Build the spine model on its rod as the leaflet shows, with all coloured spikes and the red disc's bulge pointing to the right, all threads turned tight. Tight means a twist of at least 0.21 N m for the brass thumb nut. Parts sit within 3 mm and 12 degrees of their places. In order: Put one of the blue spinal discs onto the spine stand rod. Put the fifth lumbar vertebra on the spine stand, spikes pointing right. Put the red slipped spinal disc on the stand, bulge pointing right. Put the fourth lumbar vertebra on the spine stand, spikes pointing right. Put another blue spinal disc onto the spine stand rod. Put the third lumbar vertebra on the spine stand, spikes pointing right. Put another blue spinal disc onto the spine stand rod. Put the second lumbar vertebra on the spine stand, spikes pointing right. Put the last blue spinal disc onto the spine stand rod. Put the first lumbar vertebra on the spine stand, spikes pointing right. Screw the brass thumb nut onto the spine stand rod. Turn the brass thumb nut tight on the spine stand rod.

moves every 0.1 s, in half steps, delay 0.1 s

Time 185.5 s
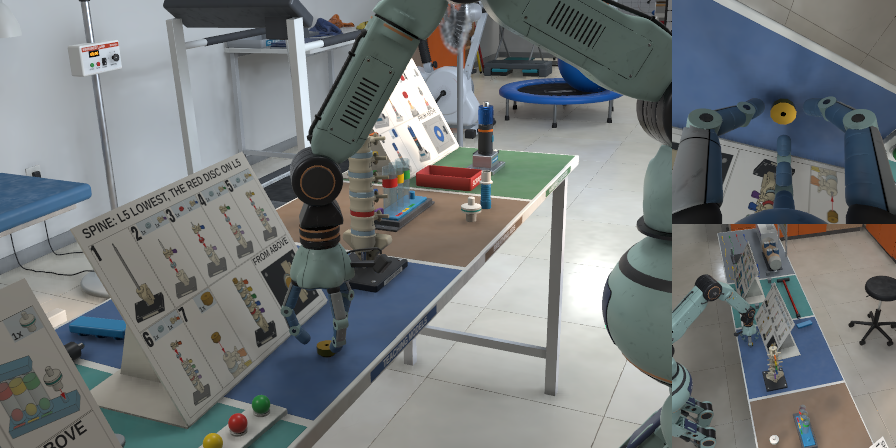C520 R491644523500600499443500418048t500468647i528516646m472516646e543512528

R500514500t500506500i495497500m505497500
R500508500t500512500i490494500m510494500
Rt500512500i490494500m510494500
R500502500t500512500i490494500m510494500
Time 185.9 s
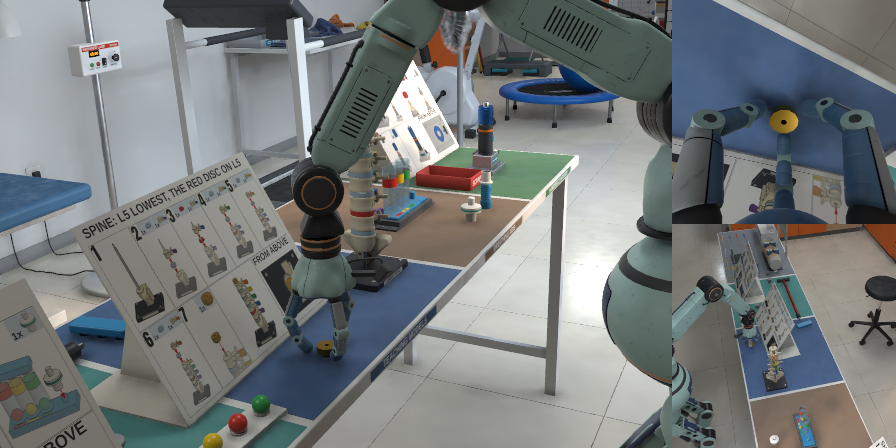C520 R491647523500600500443500418039t500473647i524514647m476514647e542514528

Rt500501499i498499499m502499499
Rt500504497i495497497m505497497
Rt500507495i491495494m510494494
Rt500508496i490494495
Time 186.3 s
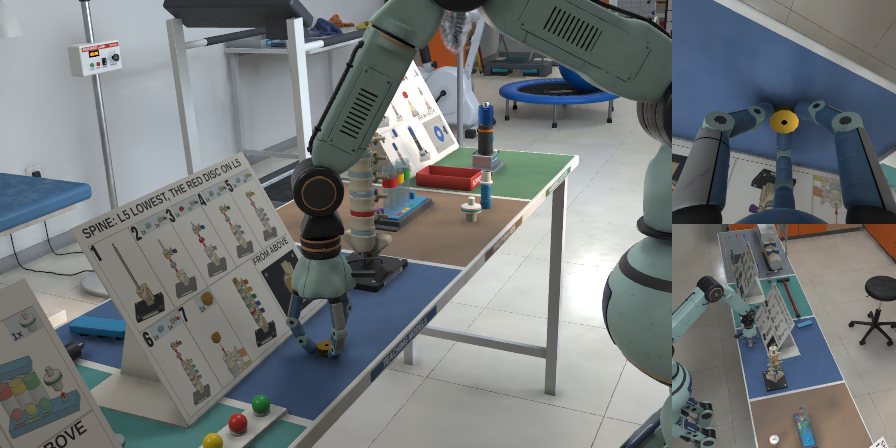C520 R491648523500600500443500418028t500479647i519511647m480511647e542514528

hold
Ri491495496
hold
R501496502
R502476506
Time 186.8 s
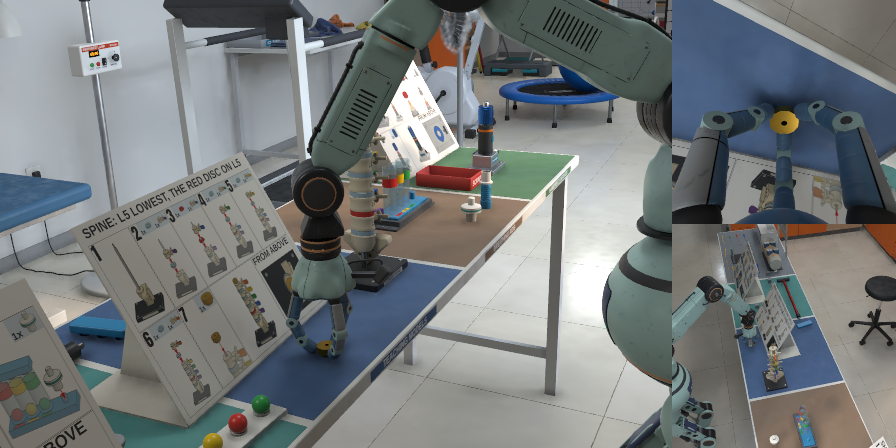C520 R491648523500600500443500418026t500479646i518510646m481511646e542514528

R502452514
R506424532
R509404549
R513400561502498499500
